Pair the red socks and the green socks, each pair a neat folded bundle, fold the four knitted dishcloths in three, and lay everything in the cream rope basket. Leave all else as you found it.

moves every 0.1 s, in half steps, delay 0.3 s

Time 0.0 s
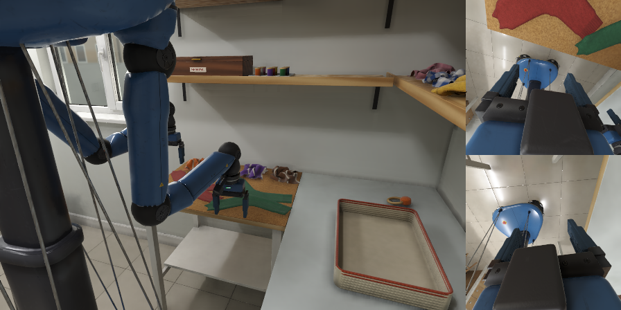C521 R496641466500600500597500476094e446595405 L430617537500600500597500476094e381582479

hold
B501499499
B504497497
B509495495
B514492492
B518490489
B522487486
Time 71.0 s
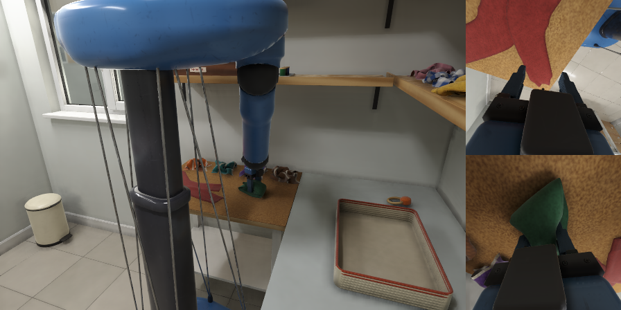C521 R525671571500600500428500431047e520596493 L418647565500600500490500401070e427608488

R504472496
R504468496
R503472497
hold
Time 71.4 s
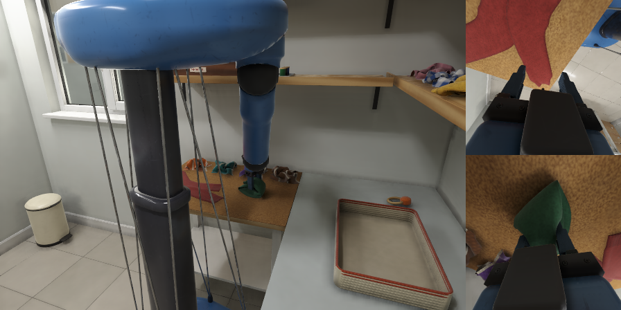C521 R526667571500600500428500431046e520597492 L418647565500600500490500401070e427608488

hold
hold
hold
hold
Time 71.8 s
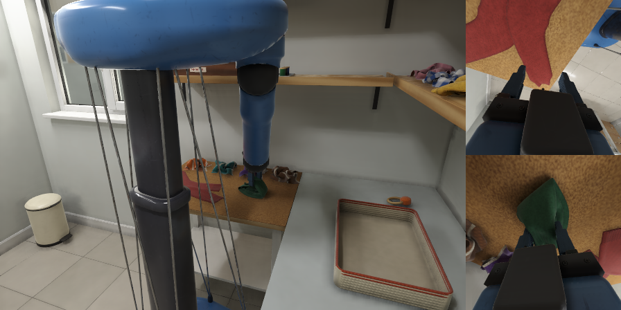C521 R526662570500600500428500431046e520597491 L418647565500600500490500401070e427608488

hold
R496510504
R492520509
R492522509
R493520507
R494516506
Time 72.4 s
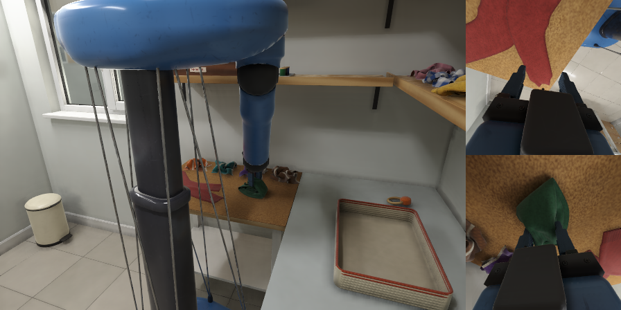C521 R526662570500600500428500431046e520597491 L418647565500600500490500401070e427608488

R496510504500500500517
R497506500
R500502500501500501532
R503502497
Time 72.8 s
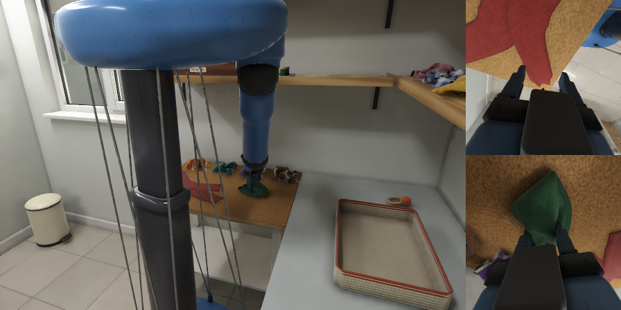C521 R524667572500600500428500431046e520596494 L418647565500600500490500401070e427608488

R504502498500500500526
R504502498
R504502498
R503504497
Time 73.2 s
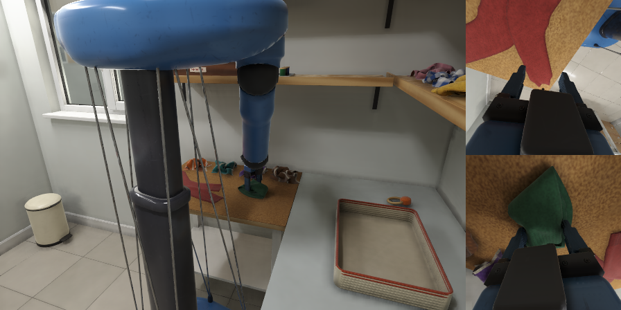C521 R524668572499600500428500431079e520596494 L418647565500600500490500401070e427608488

R501506499499500501500
R501508499497500503500
R503510500497500503500
R501512501497500503500
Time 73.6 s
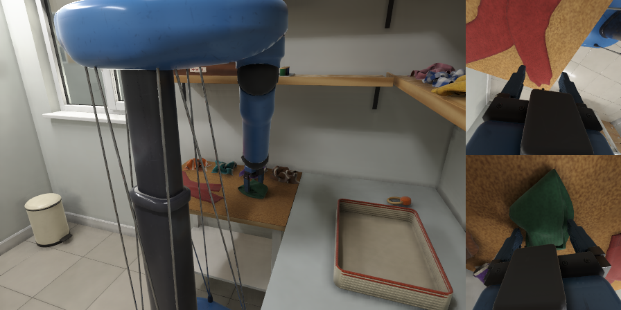C521 R525669572500600500428500431094e520596494 L418647565500600500490500401070e427608488

R500512500497500503500
hold
hold
R500500500
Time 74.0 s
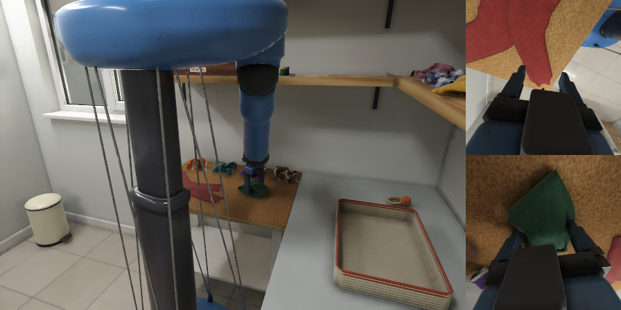C521 R525671572497600498428497431094e521594496 L418647565500600500490500401070e427608488

hold
R500498500
R500484500501494499500
R499468499501488499500
R500462497501486499500
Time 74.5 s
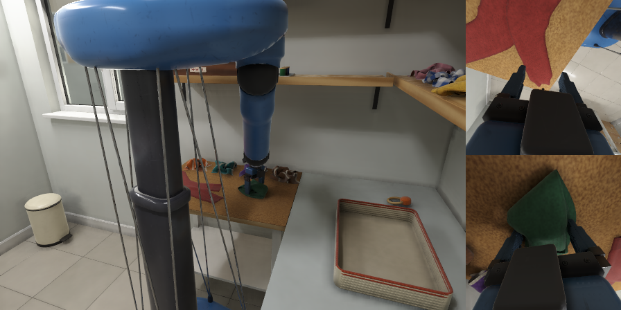C521 R526672572497600497428496431094e521594496 L418647565500600500490500401070e427608488

R501464499503486497500
R501466499503486497500
R501470499501486499500
R501478499501488499500
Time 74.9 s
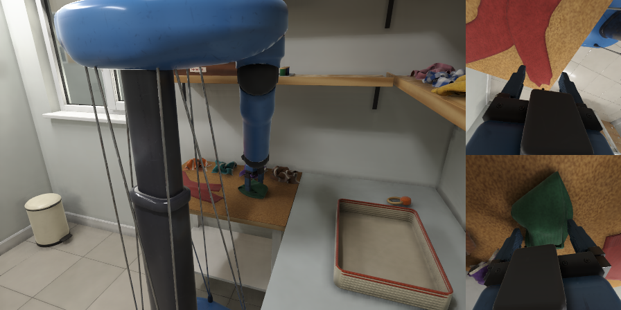C521 R525667572498600498433497426094e521595494 L418647565500600500490500401070e427608488

R501484499501486499500
R501490496503478500500
R503494497503470500497
R503496497503468500500
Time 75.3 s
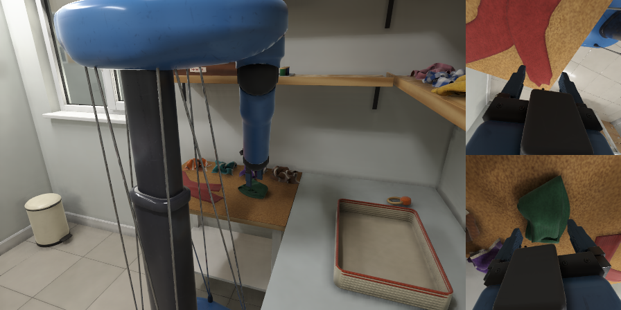C521 R526660572500600500441500419094e520596492 L418647565500600500490500401070e427608488

R503496497503468500500
R503496497503468500500
R504496498504468501496
R504498496504466501500
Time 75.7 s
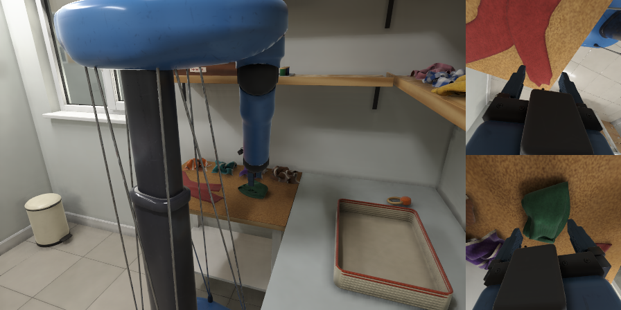C521 R526659571500600502459502409094e520598490 L418647565500600500490500401070e427608488

R504498496503466500500
R504498496503468500500
R507496496503468500496
R507496496503468500500
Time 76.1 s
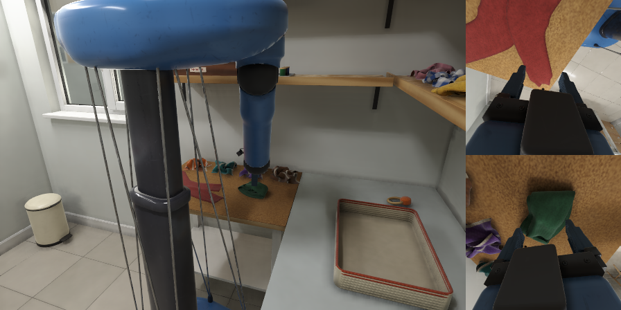C521 R527658570498600505484504401087e521599488 L418647565500600500490500401070e427608488

R507498496504468501500
R506498494503468503500
R506498494503466500497
R508498494503466500500
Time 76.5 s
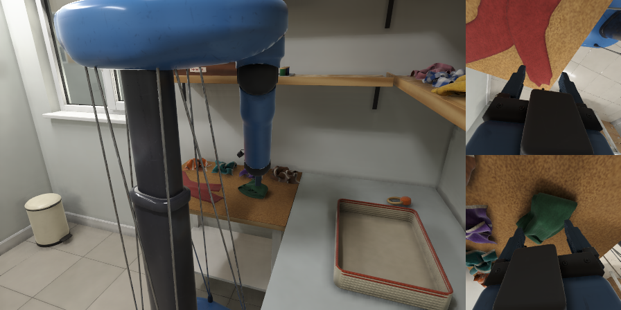C521 R528657569497600506509506401083e521600486 L418647565500600500490500401070e427608488

R508498494503468500500
R508498494503468500500
R508500494503468500496
R508498494504468501500
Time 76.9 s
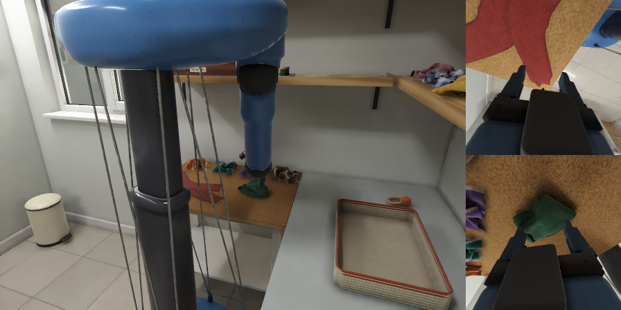C521 R530657568494600508534509406080e522600484 L418647565500600500490500401070e427608488

R510498493504468501500
R510500493503468500500
R510500493503466500496
R511500491503466500500
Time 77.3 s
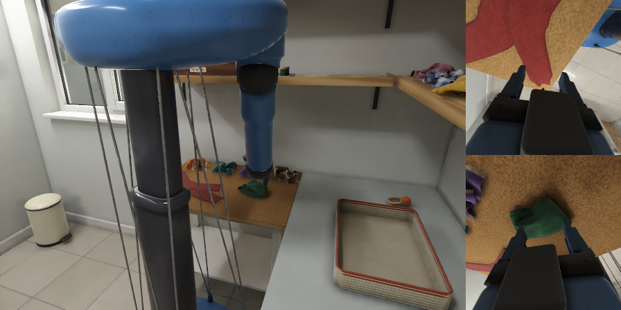C521 R532657567492599509556512418076e523601483 L418647565500600500490500401070e427608488

R510500493503470500500
R506500497501482501500
R501498499
hold
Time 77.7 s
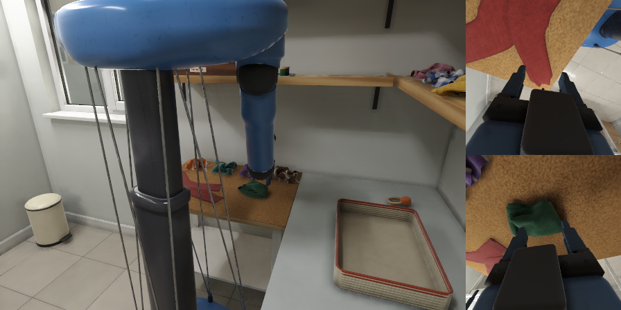C521 R534657565490599509573513433072e524601482 L418647565500600500490500401070e427608488

hold
R497518503499496499500
R496536504499492499500
R496540504499492499500
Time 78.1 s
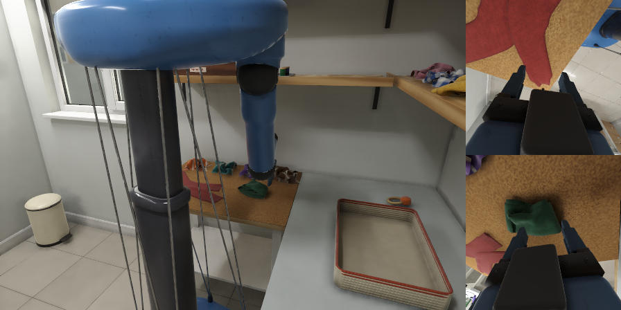C521 R535657565488599509580515442072e525601482 L418647565500600500490500401070e427608488

R496536504501492499500
R497532503501492499500
R499526501500492500500
R499522501500494500500
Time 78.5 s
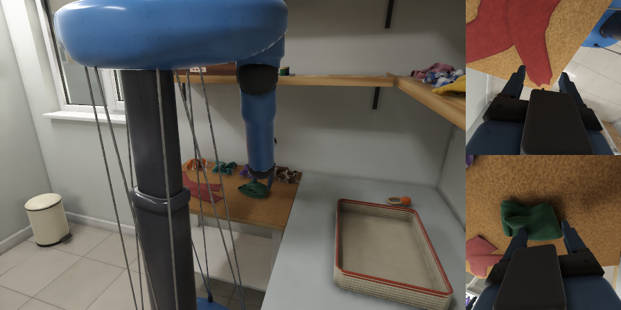C521 R534663565489599507583513445072e525601483 L418647565500600500490500401070e427608488

R500520500
R500516500
R500512500500500500492
R499510499
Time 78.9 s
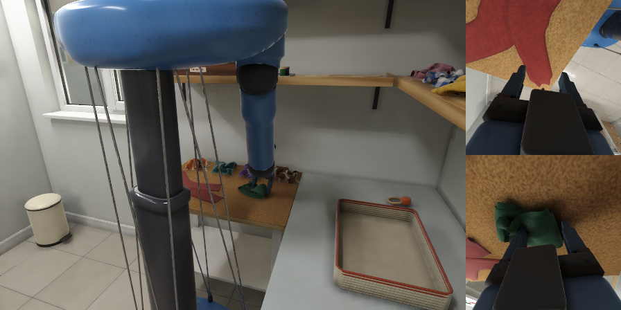C521 R534669566489599507586513450072e525600485 L418647565500600500490500401070e427608488

R497508500500500500486
R496508502501500501500
R497508500499502501492
R497508500499502501500
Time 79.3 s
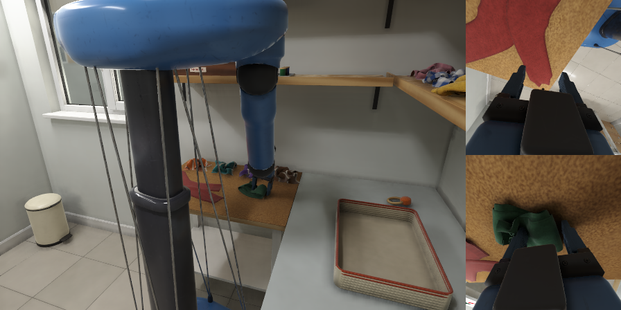C521 R533671566488599507586514451071e525600485 L418647565500600500490500401070e427608488

R496508499501500501493
R496508499501500501500
R497510500500500503493
R497508500500500503500
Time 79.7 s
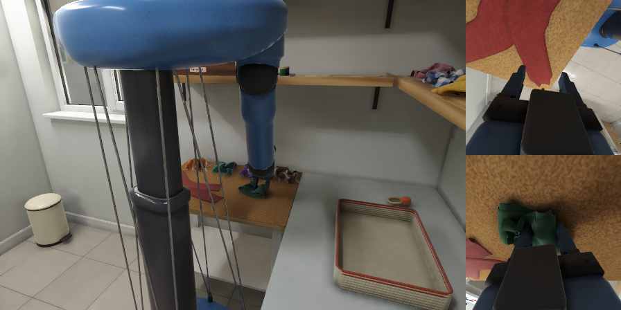C521 R532671567486599508585516451050e525600485 L418647565500600500490500401070e427608488

R496508499502500504493
R496508499502500504500
R496510499502500504493
R494510500503500508500
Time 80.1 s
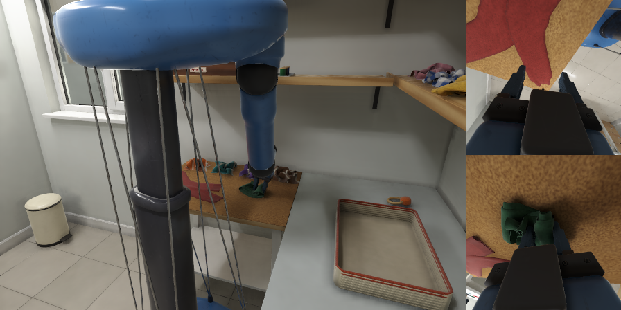C521 R531671568483598510585520451038e525600485 L418647565500600500490500401070e427608488

R496510499504502510490
R494510500504502510490
R494510500504500510490
R496510499504500507490
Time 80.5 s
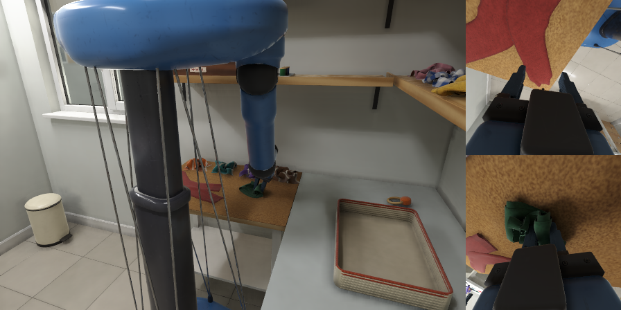C521 R530671568478597513584526452027e526600484 L418647565500600500490500401070e427608488

R497510497500500503492
R497510497499500501493
R496512496497500500494
R496512496499500499494
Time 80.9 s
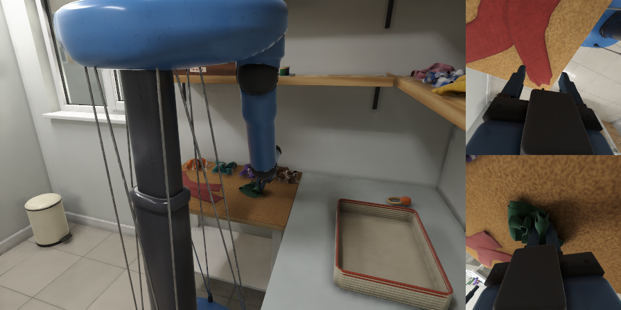C521 R530670569471594518581534453015e527601483 L418647565500600500490500401070e427608488

R497512497499500499494
hold
hold
hold
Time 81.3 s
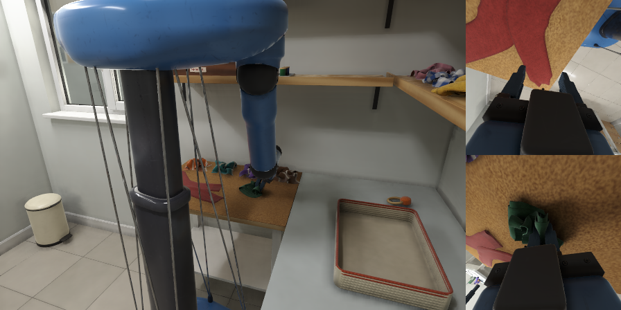C521 R530670569471594518581534453013e527601483 L418647565500600500490500401070e427608488

hold
R498502496502500504500
R500492494503498508500
R500486494504498510500
R501480496504500510500
R503478494504500510500
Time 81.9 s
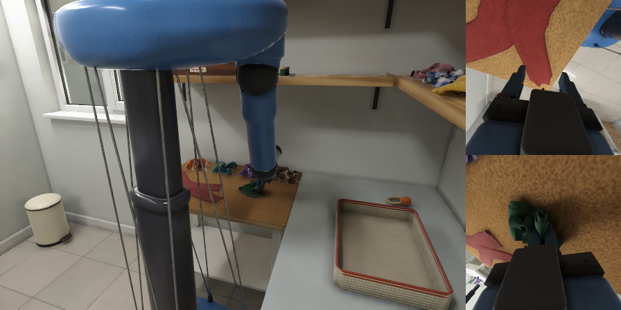C521 R530670569470594519581535453012e527601482 L418647565500600500490500401070e427608488

R503476497506500511500
R503478497506500511500
R504478498504500510500
R503478497504500510500
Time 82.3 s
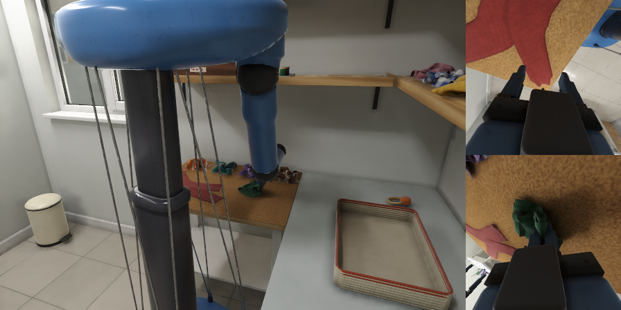C521 R530667568464591521579542455011e528602480 L418647565500600500490500401070e427608488

R503478497506500511500
R501486499
hold
hold
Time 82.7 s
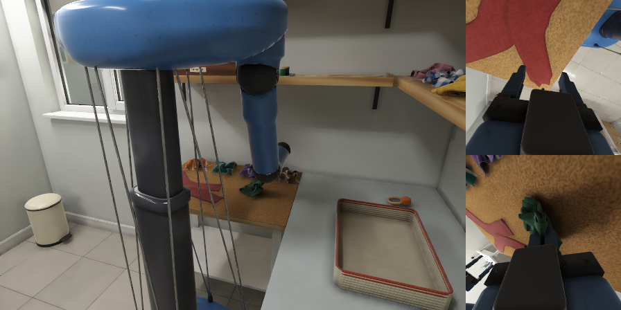C521 R531661567457586525575550457011e529602478 L418647565500600500490500401070e427608488

hold
R500500500
hold
hold
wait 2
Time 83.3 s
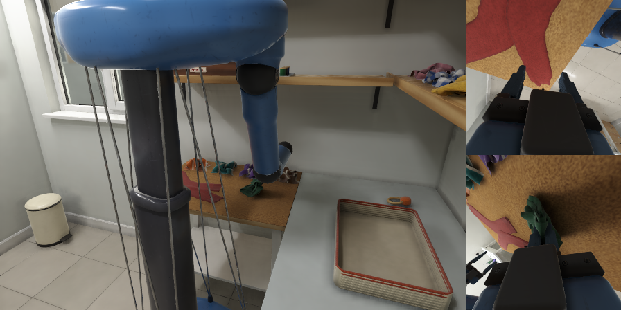C521 R531659567454585527573553458011e529602477 L418647565500600500490500401070e427608488

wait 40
R503484497500504500500
R507466496500510500500
R510462493500512500500
R512464490501510501500
R517466485501510501500
R522466485499512501500
